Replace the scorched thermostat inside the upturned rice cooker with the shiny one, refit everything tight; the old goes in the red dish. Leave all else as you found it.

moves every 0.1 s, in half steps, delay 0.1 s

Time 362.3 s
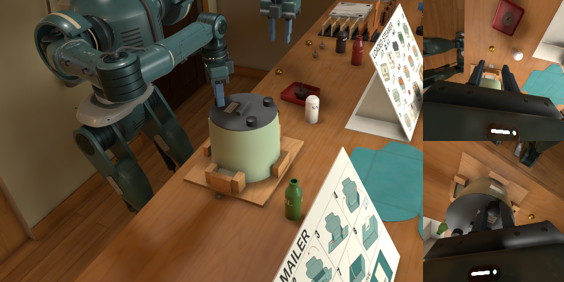C537 R494648489501600500493500600026e450591427 L543631546500600500586500449038e525582619

R500502500502620501500
R500502500502622501500
R500502500502622501500e498490499
R500502500502622501500
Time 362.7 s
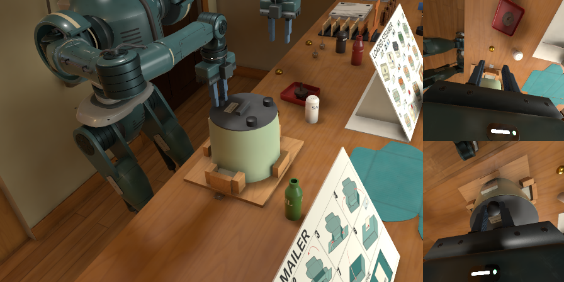C537 R494648489500600499573500569026e450590428 L543631546500600500586500449038e525582619

R498502499503622499500
R499502497503620499500
R499502497502622501500
R499502497500622500500e496486499
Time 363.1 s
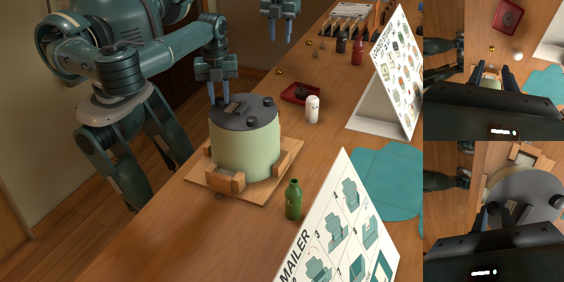C537 R494648489500600500597500477026e450588427 L543631546500600500586500449038e525582619

R499502497500620500500
R499502497500622500500
R499502497500622500500
R498502499500622500500
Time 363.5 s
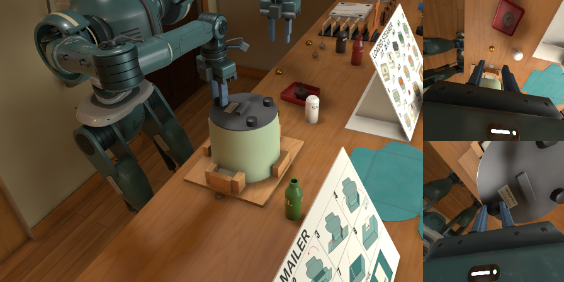C537 R494648489501600500544500410026e450586428 L543631546500600500586500449038e525582619

R498502499502622501500e497486501
R498502499502622501500
R498502499502620501500
R498502499502620501500
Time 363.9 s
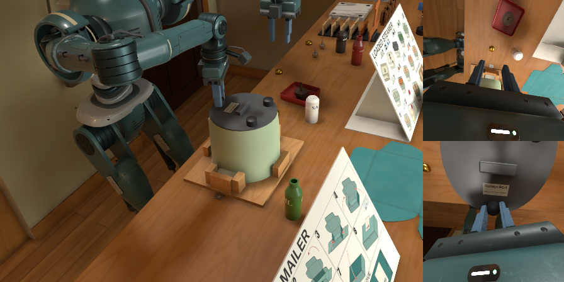C537 R494648489501600500459500409026e449583428 L543631546500600500586500449038e525582619

R498502499502620501500
R498502499502620501500e499486504
R498502499502622501500
R498502499502622501500
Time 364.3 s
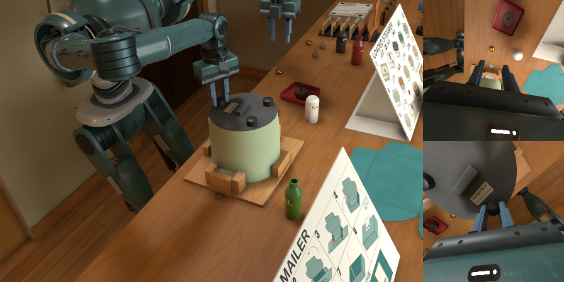C537 R494649489500600500404500473026e449580429 L543631546500600500586500449038e525582619

R497502501502612501500
R497502501500574500500
hold
hold
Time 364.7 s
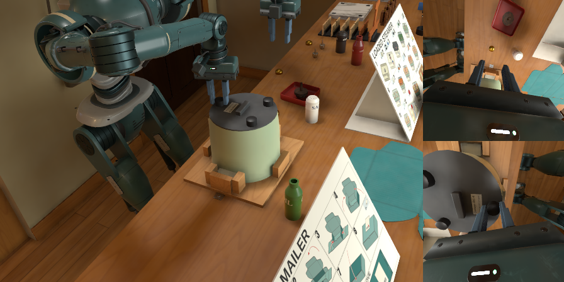C537 R494649489500600500404500527026e449579430 L543631546500600500586500449038e525582619

hold
R500500500500496500512
R500500500500484500500
R500500500501444498500e498500499
R500500500501402498500
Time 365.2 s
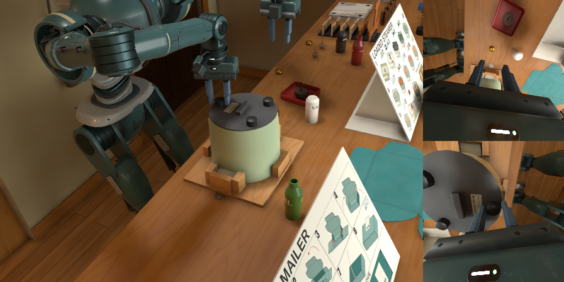C537 R494649489500600500402500518038e449579429 L543631546500600500586500449038e524582619

R500498500498382499500
R500498500498376499500
R500500500498376499500
R501500498500378500500
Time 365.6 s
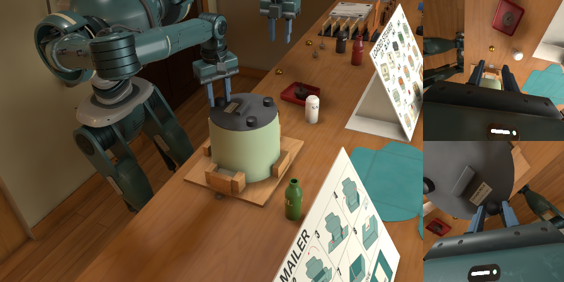C537 R494648489501600500421500438038e449582429 L543631546500600500586500449038e524582619

R501500498500376500500e501510498
R500500500500376500500
R500500500498378499500
R500500500498378499500
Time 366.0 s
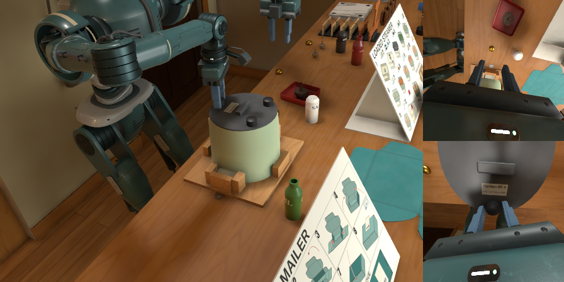C537 R494648489500600500499500400038e449585428 L543631546500600500586500449038e525582619

R500500500500378500500
R500502500500378500500e501508498
R500500500500378500500
R500500500498376499500
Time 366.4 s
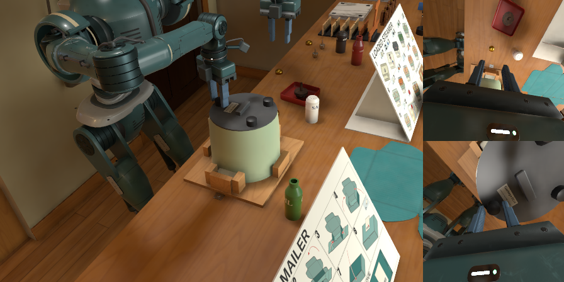C537 R494648488500600500577500436038e450587428 L543631546500600500586500449038e525582619

R500500500500378500500
R500500500500378500500
R500500500500376500500
R500500500498378499500e499504497
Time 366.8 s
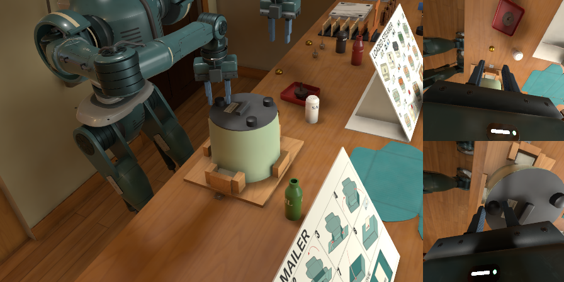C537 R494648489500600500598500520038e450590427 L543631546500600500586500449038e525582619

R500500500498378499500
R500500500500378500500
R500502500500376500500
R500500500500384500500
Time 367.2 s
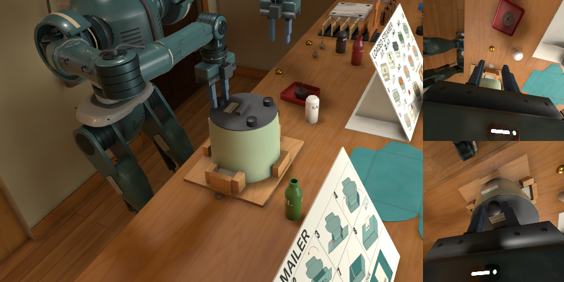C537 R494648489500600500547500588038e450591427 L543631546500600500586500449038e525582619

R500500500498426499500e500498500
R500500500498472499500
hold
R500500500
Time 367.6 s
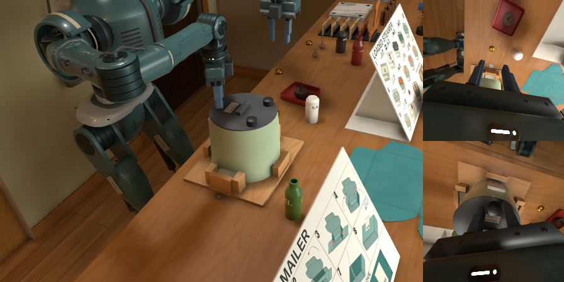C537 R494648489501600500504500600038e450591427 L543631546500600500586500449038e525582619

R500500500499502502462
R500500500501504503500
R500500500501514503500
R501500498500556500500
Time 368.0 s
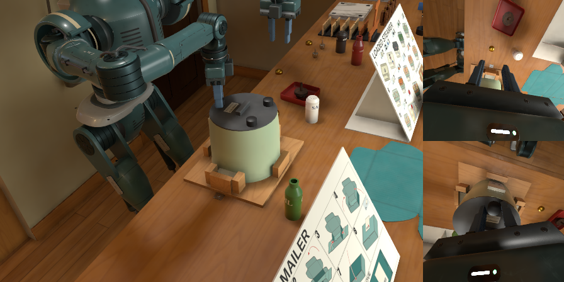C537 R494648489500600500506500600027e450591427 L543631546500600500586500449038e525582619

R501500498500598500500
R501500498500618500500
R501500498500622500500
R501500498500622500500e499486502
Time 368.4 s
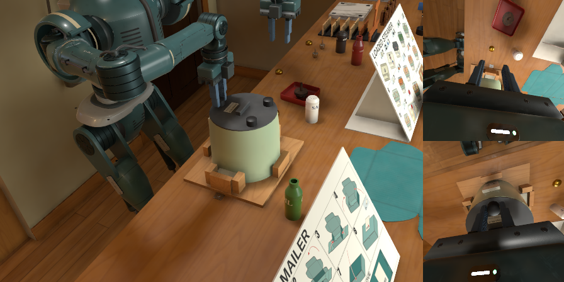C537 R494649489500600500568500574027e450590427 L543631546500600500586500449038e525582619

R501500498499624502500
R501502498499624502500
R501502498499622502500
R499502497499622502500
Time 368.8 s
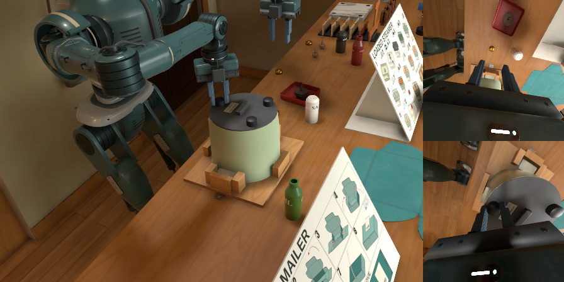C537 R494649489500600500600500493027e450588428 L543631546500600500586500449038e525582619

R499502497499624502500e497482501
R499502497499624502500
R499502497499624502500
R499502497499624502500
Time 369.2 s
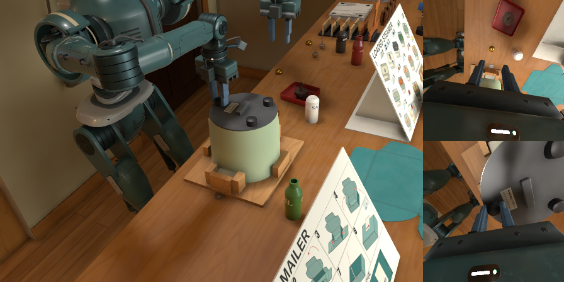C537 R494649489500600500558500418027e450585428 L543631546500600500586500449038e525582619

R498502499501624503500
R498502499501624503500
R498502499501622503500
R498502499502622501500e497480503
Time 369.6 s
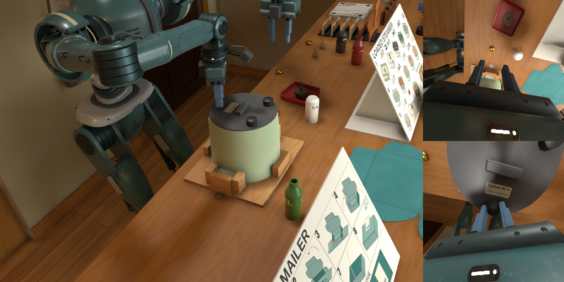C537 R494649489500600500471500404027e450583429 L543631546500600500586500449038e525582619

R498502499500622500500
R498502499500622500500
R498502499500622500500
R500502500500624500500
